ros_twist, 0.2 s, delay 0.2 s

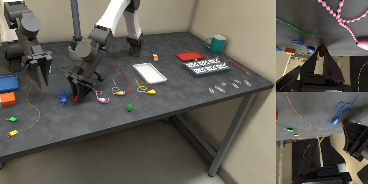R 346 -227 85, 68 18 -71, -24 97 2, 22. L 381 -113 16, 25 -60 -76, 92 39 -1, 19. Camera 1101 -306 582, -69 44 -57, 46 88 12

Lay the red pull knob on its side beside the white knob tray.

right_twist: {linear: {x: 0.000, y: 0.000, z: 0.000}, angular: {x: 0.00, y: 0.00, z: 0.00}}
right_gripper: {position: 0.022}
left_twist: {linear: {x: 0.013, y: 0.117, z: 0.118}, angular: {x: -0.02, y: -0.01, z: 0.00}}
left_gripper: {position: 0.017}
